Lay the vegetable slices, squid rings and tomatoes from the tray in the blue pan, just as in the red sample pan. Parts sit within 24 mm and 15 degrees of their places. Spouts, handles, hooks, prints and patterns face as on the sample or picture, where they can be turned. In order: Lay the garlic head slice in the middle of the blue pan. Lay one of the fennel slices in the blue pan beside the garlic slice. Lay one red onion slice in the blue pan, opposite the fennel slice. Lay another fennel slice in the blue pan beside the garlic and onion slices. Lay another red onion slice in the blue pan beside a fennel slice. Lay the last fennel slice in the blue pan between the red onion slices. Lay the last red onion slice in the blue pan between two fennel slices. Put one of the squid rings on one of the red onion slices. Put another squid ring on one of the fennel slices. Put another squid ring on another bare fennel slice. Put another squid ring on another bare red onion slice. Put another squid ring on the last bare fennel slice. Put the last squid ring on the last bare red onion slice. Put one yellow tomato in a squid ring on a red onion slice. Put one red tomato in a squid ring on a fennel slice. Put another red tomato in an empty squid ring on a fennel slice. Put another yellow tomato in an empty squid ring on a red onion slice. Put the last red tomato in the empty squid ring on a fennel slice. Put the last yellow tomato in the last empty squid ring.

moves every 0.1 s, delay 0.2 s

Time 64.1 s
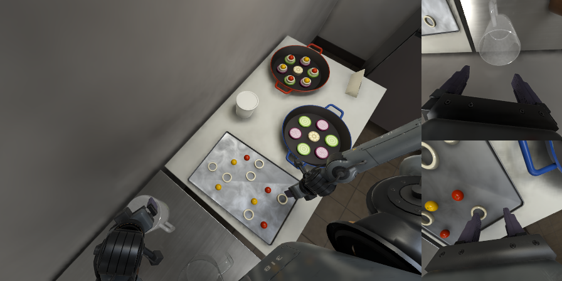C569 R583709268500600500589500545051e629585299 L444653249476591534418500442094e490648165 E465569

R497504497
hold
R500500500
R500501500
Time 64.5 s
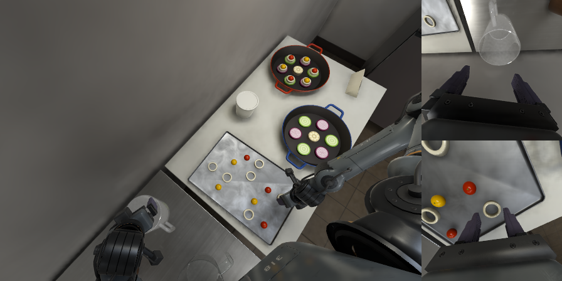C569 R579713264500600500589500545051e626590301 L444653249476591534418500442094e490648165 E465569

R500509500
R500517500
R499518500
R500515501500500500497
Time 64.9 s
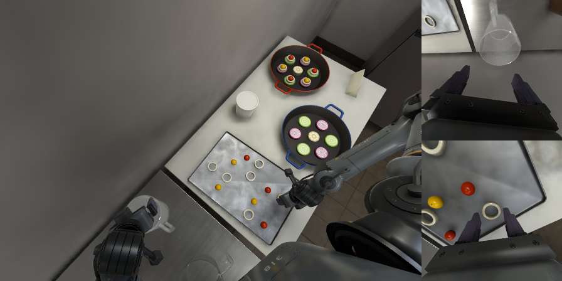C569 R579717264500600500589500545051e624593301 L444653249476591534418500442094e490648165 E465569

R500511501501500500496
R500506500
R500502499
R500500500500500500497
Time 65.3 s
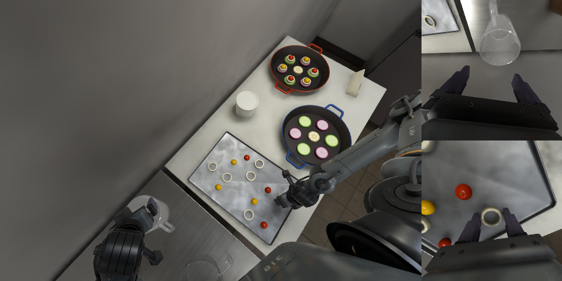C569 R579722264500600500589500545047e622596302 L444653249476591534418500442094e490648165 E465569

R500500500
R500500500500500500497
hold
hold
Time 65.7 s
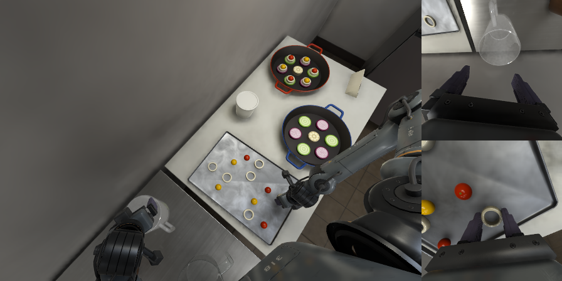C569 R579722264500600500589500545042e622597302 L444653249476591534418500442094e490648165 E465569

R501488501
R504476503
R514469513
R525469523
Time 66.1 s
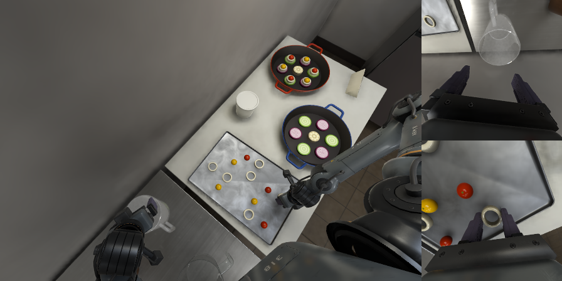C569 R580716265500600500589500545042e625592301 L444653249476591534418500442094e490648165 E465569

R534478531
R538489534
R539496535
R540500536
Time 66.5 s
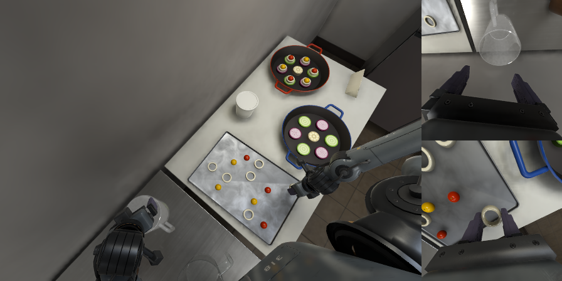C569 R593707277500600500589500545042e636574294 L444653249476591534418500442094e490648165 E465569

R540501536
R540500537
R540500537
R540500536e504495495
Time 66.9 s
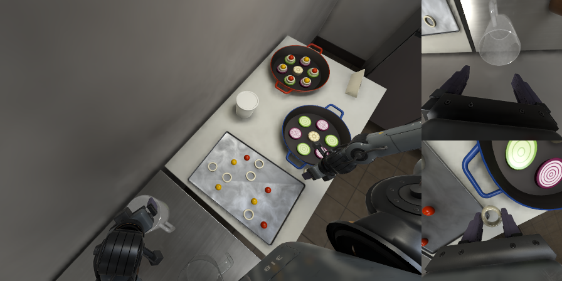C569 R611707293500600500589500545042e639566290 L444653249476591534418500442094e490648165 E465569

R540500536e503499496
R538501535
R532504529
R524506522
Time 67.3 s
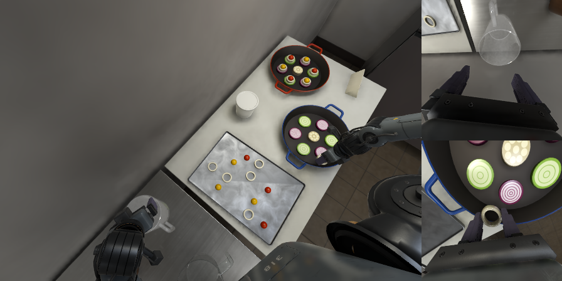C569 R629707309500600500589500545042e640565289 L444653249476591534418500442094e490648165 E465569

R513505512
hold
hold
hold
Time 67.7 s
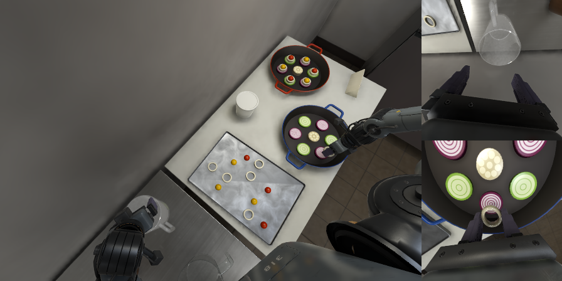C569 R635709316500600500589500545042e639568290 L444653249476591534418500442094e490648165 E465569

R497510505
R495519509
R495521506
R499516502500500499500
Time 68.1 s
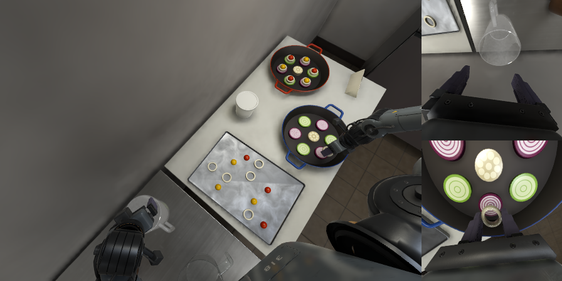C569 R634713318500600500589500545042e636571293 L444653249476591534418500442094e490648165 E465569

R500511500
R500506500500500500509
hold
hold
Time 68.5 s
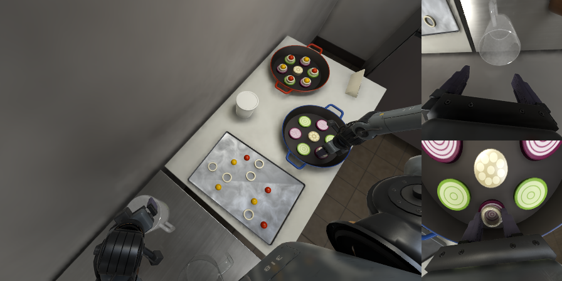C569 R634718318500600500589500545042e634576296 L444653249476591534418500442094e490648165 E465569

hold
hold
hold
hold
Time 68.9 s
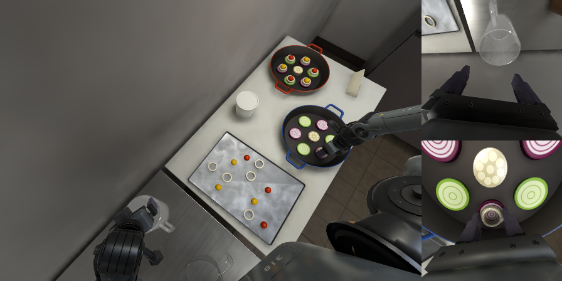C569 R634718318500600500589500545051e634576296 L444653249476591534418500442094e490648165 E465569

hold
R498489499
R494478496
R481475486
R466480474
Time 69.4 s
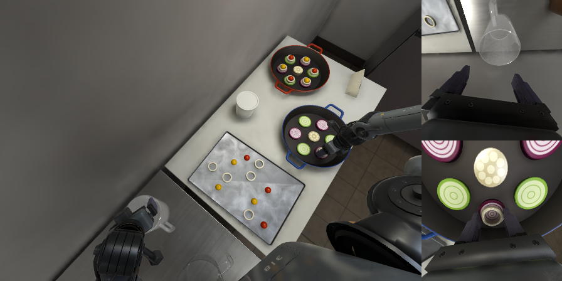C569 R633715317500600500589500545051e636572294 L444653249476591534418500442094e490648165 E465569

R458488468499501500500
R456495467
R455499467500501500500
R455500466
